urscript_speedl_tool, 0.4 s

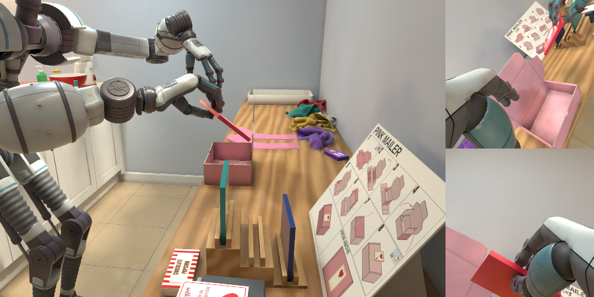R -33 193 911, 68 64 37, 63 -76 14, 5, tips 22 46 153, 31 71 155, 6 72 154. L -79 172 1289, 8 100 1, -74 5 67, 119, tips 21 14 152, 30 -130 153, 5 -130 154. Base. Camera 476, 0 32 95, 100 1 0

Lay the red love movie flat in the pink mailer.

speedl(in_tool([0.185, -0.030, 0.035, -0.62, 0.19, -0.24]), a=5) # right
rq_move(255) # right
set_thumb([0.000, 0.000, 0.000]) # right
set_index([0.000, 0.000, 0.000]) # right
set_middle([0.000, 0.000, 0.000]) # right
speedl(in_tool([0.084, -0.158, -0.119, -0.04, -0.08, 0.27]), a=5) # left
rq_move(0) # left
set_thumb([0.000, 0.000, 0.000]) # left
set_index([0.000, 0.000, 0.000]) # left
set_middle([0.000, 0.000, 0.000]) # left
set_base([0.000, 0.000, 0.000])
